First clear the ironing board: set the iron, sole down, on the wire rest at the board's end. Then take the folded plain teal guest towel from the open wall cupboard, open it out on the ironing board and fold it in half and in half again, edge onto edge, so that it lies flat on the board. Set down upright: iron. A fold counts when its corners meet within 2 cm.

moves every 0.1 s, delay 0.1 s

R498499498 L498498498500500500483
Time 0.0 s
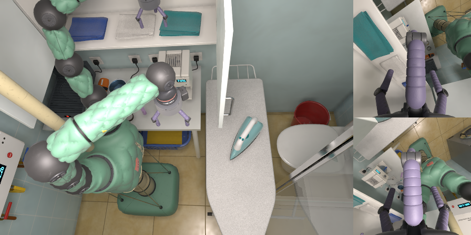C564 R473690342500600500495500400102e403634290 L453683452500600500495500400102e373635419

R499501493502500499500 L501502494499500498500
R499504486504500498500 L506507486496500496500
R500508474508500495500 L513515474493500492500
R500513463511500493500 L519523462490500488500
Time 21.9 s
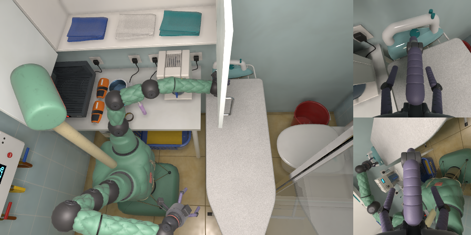C564 R476792286533574558506560420102e375715265 L531820469528561574596474485079e431757416

L470495451509512517500
L470494455509511518500
L469492460509511518500
L468489464509511518500
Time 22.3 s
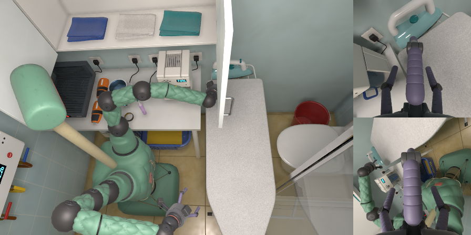C564 R476792286533574558506560420102e376715265 L521818452527558577595497469079e423751411

L464483467509511517500
L459477470509511517500
L454471475508511517500
L451467480508512518500
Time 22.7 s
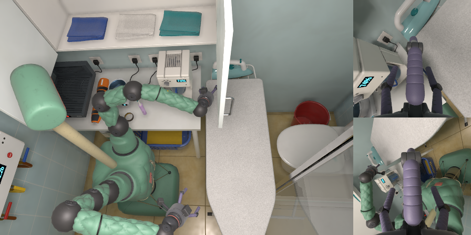C564 R476792285533574558506560420102e376715265 L509812442527555579589518458079e415746409

L450462486509512518500
L452458490509511518500
L457453494509511517500
L463449497508511517500
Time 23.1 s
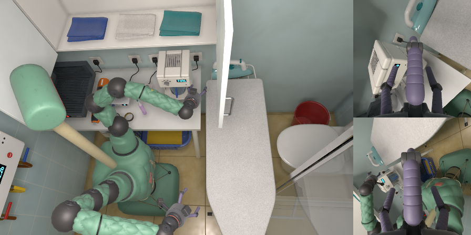C564 R476792285533574558506560420102e376715265 L490797437528551581574543448079e394737411

L471448500508511517500
L478450502509510517500
L484453504509511517500
L488453505509511517500
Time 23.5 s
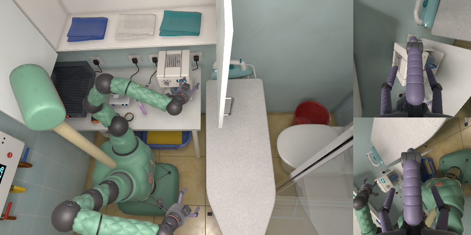C564 R476792285533574558506560420102e376715265 L482781437529548583557560445079e385733413

L491450507509511517500
L493448508509511517500
L495446510509512517500
L497443510509512517500
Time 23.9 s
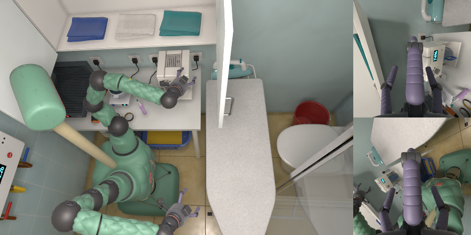C564 R476792285533574558506560420102e376715265 L479761439531545583531578446079e377729417

L497442511509512516500
L498442511509512516500
L498447512509512516500
L498452514509512517500
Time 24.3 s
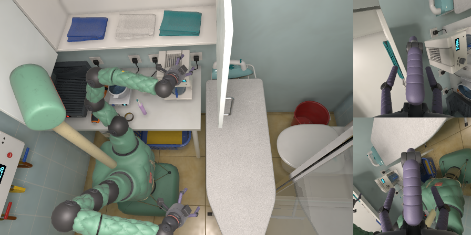C564 R476792285533574558506560420102e376715265 L479743443534543583509587451079e375726418

L497458518509510516500
L497462523508508514500
L496467533505502510500
L495471545501494505500
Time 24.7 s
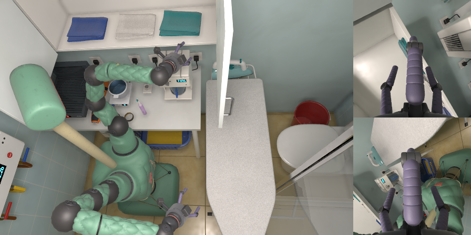C564 R476792285533574558506560420102e376715265 L478728450536542583487591460079e374724420

L494479555499489502500
L494488561498487500500
L493496564498486500500
L493500565498486500500
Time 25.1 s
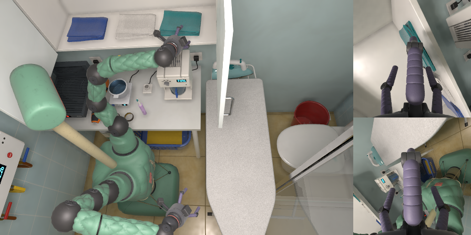C564 R476792286533574558506560420102e376715265 L477722472522545587490589456079e380721419

L493502563498487500500
L494502559498487500500
L495502549499489500500
L496501536500492500500
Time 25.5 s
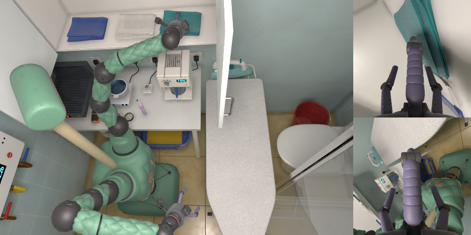C564 R476792286533574558506560420102e376715265 L475723494507547588496588453079e390721420

L497500521500495500500
L497499509
hold
L499499500
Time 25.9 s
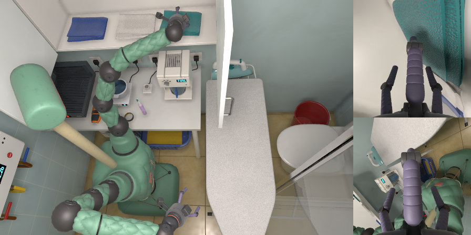C564 R476792286533574558506560420102e376715265 L475723500504548588498588452079e393721421

hold
hold
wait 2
L498500500
hold
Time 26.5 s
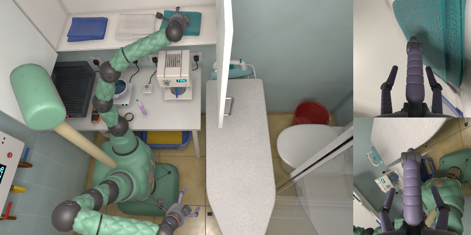C564 R476792286533574558506560420102e376715265 L475724500504547588498588453079e393721421

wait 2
L499498499
L499500500
L499502501
L499504503
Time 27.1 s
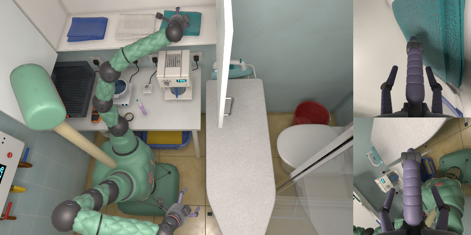C564 R476792286533574558506560420102e376715265 L475724500504547588498588453079e393721421

L499504503
L499504503
L499504503
L498504502
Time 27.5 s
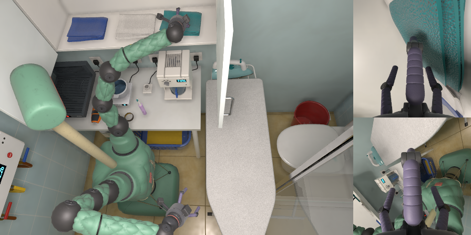C564 R476792286533574558506560420102e376715265 L475726501504547588498588453079e393722422

L498505500
L498505499
L498505499
L499505500
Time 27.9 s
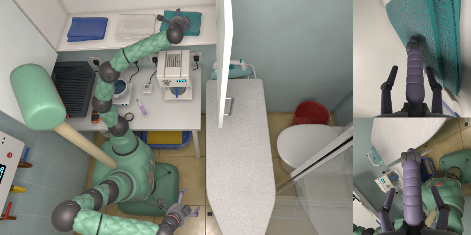C564 R476792286533574558506560420102e376715265 L475728501504547588498588453079e392722422

L499498500
hold
hold
hold
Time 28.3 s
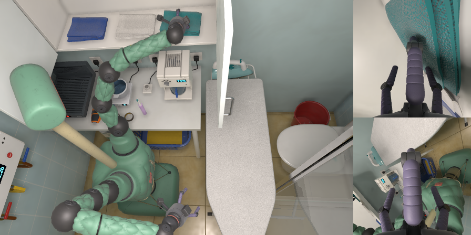C564 R476792286533574558506560420102e376715265 L475728501504547588498588453079e392722422

hold
hold
L499501496
L498502491500501499500
L498502482500500499500
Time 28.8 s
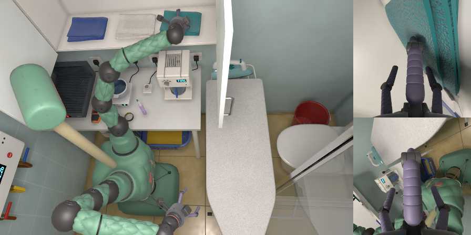C564 R476792286533574558506560420102e376715265 L475729501504547588498588453079e392722422

L497500474
L498500468500498500500
L498500466
L498500466500498500500
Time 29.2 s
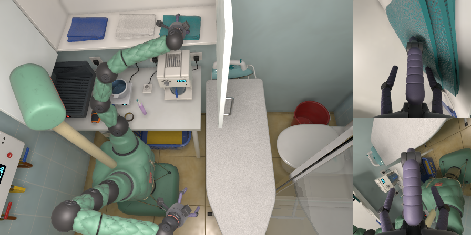C564 R476792286533574558506560420102e376715265 L474729490503546588499589454079e389721420

L497500466499498500500
L497500469499497500500
L497500473
L498500482
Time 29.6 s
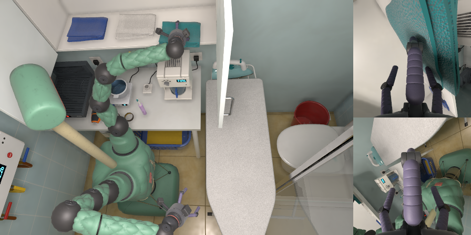C564 R476792286533574558506560420102e376715265 L474729480501547588500588453079e388721419

hold
hold
L499500499
hold
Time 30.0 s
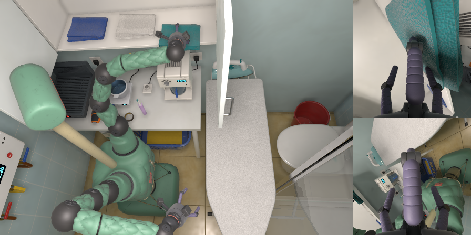C564 R476792286533574558506560420102e376715265 L473729477500547588500588453079e388721419

hold
hold
hold
hold
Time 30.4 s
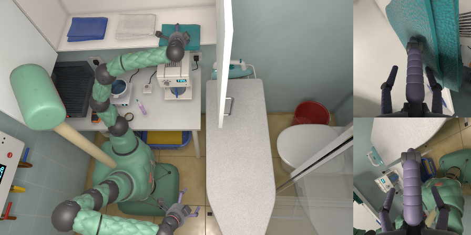C564 R476792286533574558506560420102e376715265 L473729477500547588500588453079e388721419

hold
hold
hold
hold
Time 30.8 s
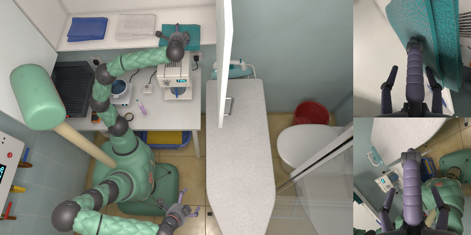C564 R476792286533574558506560420102e376715265 L473729477500547588500588453079e388721419

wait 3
L496492491500500500467
L493485484500500499500
L491485481500500493500
L490489482501500486500
L488495482501500481500
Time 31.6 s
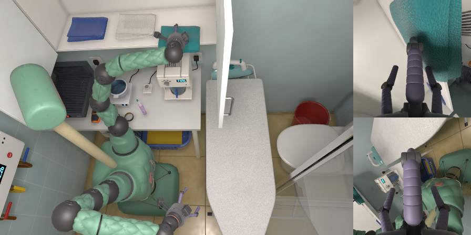C564 R476792286533574558506560420102e376715265 L472726473502547588502588453072e387721418

L487497480501500479500
L486498479501500479500
L486499479502501479500
L485500481502501479500
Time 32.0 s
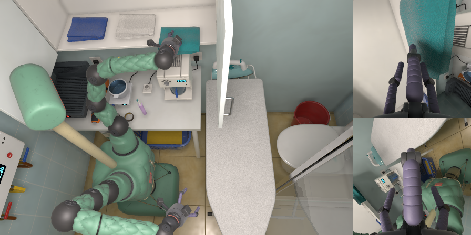C564 R476792286533574558506560420102e376715265 L467724465514543589527585455046e374723420

L483500484502500479500
L481501486501500479500
L480502488501500479500
L478503491501501478500
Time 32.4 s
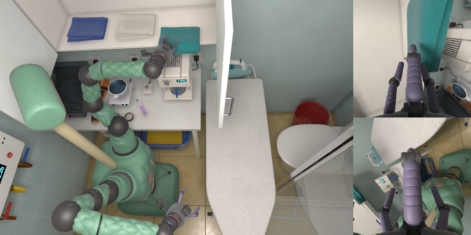C564 R476792286533574558506560420102e376715265 L461725459525535590548576457046e362727423

L476504493502501479500
L475505495502501479500
L475505496501500479500
L478505497501500481500
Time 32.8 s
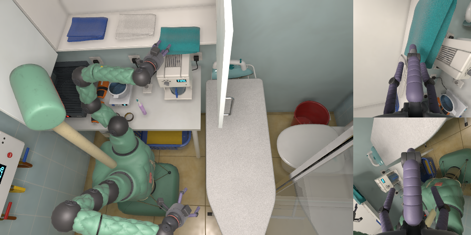C564 R476792286533574558506560420102e376715265 L454727456534526590564564458046e353733425

L481504498501500484500
L488502498
L494500499500500496500
hold
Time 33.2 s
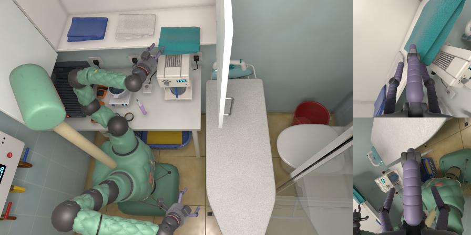C564 R476792286533574558506560420102e376715265 L448729455539517591576549458046e344739428

hold
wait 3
L498498501
hold
hold
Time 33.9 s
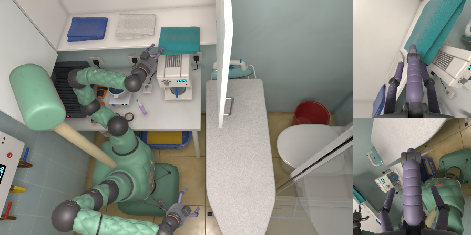C564 R476792286533574558506560420102e376715265 L448729455539517591576549458046e344739428

hold
L499508504
L500517508
L502522512
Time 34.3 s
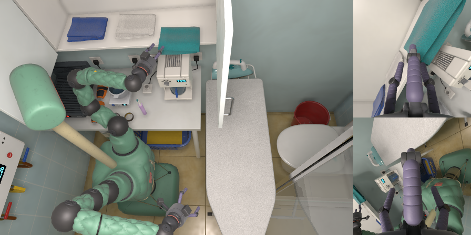C564 R476792286533574558506560420102e376715265 L448730456539517591576549458046e344739428

L503519514
L505512516
L505504517
L504495515
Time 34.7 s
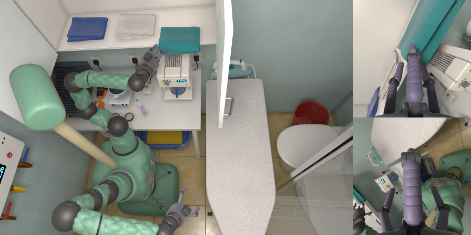C564 R476792286533574558506560420102e376715265 L449737462538517591576549458046e341739422

L502488511
L501484506
L500483504
L500487502
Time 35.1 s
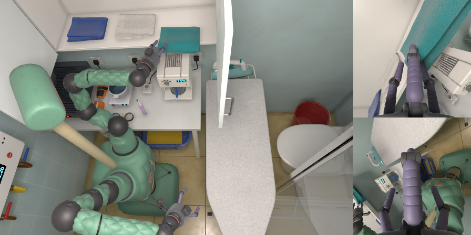C564 R476792286533574558506560420102e376715265 L451733465539517591576549458046e341736420

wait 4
L498499500
hold
hold
hold
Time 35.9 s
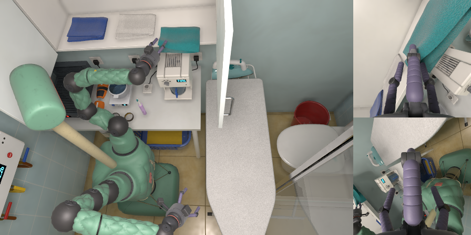C564 R476792286533574558506560420102e376715265 L451731466539517591576549458046e342736420

hold
L499502500
L499506499
L498506496
L497503494
L497500495
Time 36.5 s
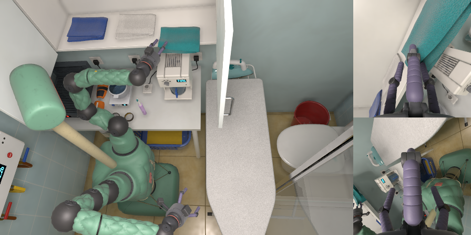C564 R476792286533574558506560420102e376715265 L451733465539517591576549458046e342736420

hold
hold
hold
hold
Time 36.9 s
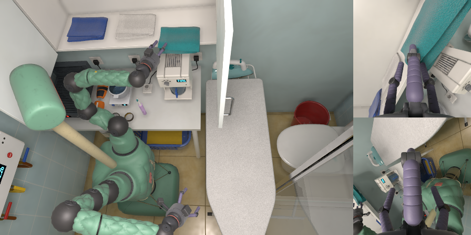C564 R476792286533574558506560420102e376715265 L450733464539517591576549458046e342737421

hold
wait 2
L499500500505497498485
L499502500509493497500
L499503501513490496500
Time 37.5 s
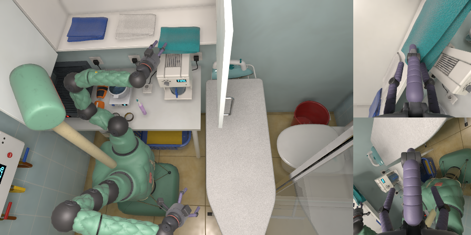C564 R476792286533574558506560420102e376715265 L450734464536512593579550463046e343737420

L499503501515489496500e518500491
L499503501516489496500
L499503500515490496497
L499502500513491496490
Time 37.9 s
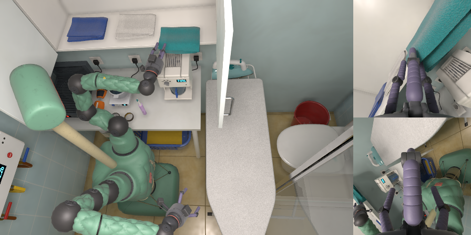C564 R476792286533574558506560420102e376715265 L450735464523493597585551483029e350736417

L499502500511492497504
L499501500507495498509
hold
L498499500501499499500
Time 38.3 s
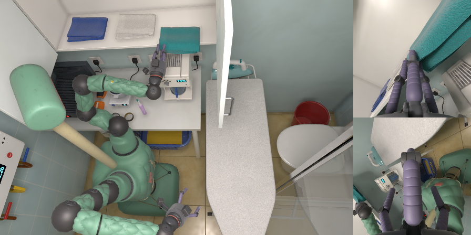C564 R476792285533574558506560420102e376715265 L451736464516483597587549494021e355735416

hold
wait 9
L499499500500500500469
L498500499
L498501498
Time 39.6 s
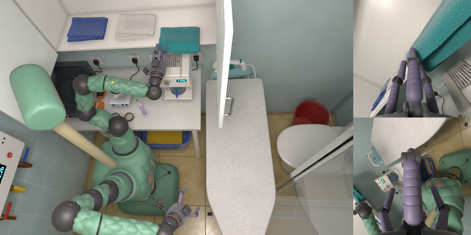C564 R476792285533574558506560420102e376715265 L451736464515482597587549495031e355735416

L498502498
L499501499
hold
hold
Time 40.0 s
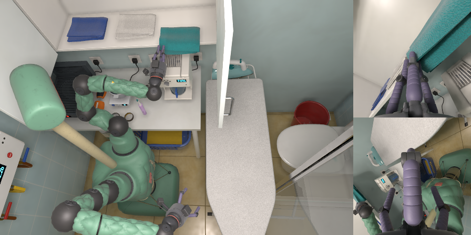C564 R476792286533574558506560420102e376715265 L450737464516482597587549495007e355736416

hold
hold
hold
hold
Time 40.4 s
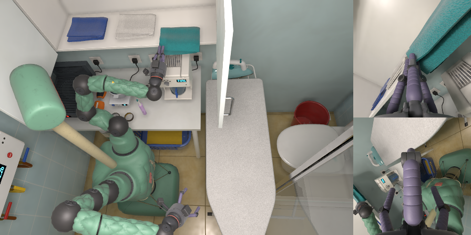C564 R476792286533574558506560420102e376715265 L450737464515482597587549495006e355735416

hold
hold
hold
hold
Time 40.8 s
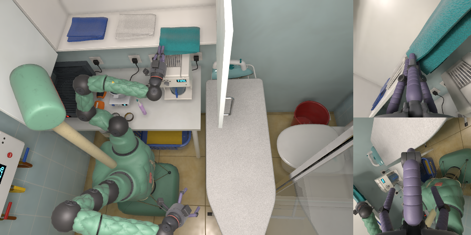C564 R476792286533574558506560420102e376715265 L450737464515482597587549495006e355735416

hold
hold
hold
hold
